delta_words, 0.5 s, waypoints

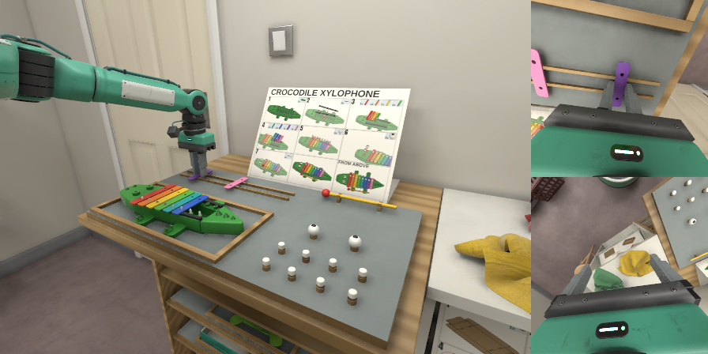R 317 55 214, 0 100 0, -57 0 82, 110. L -212 300 838, 0 100 0, -83 0 56, 21. Base. Camera 336, -1 36 93, 100 4 0

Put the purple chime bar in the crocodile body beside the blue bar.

R right 0 L right 4 up 29 near 15 tipaway 0 close 21 B500500500
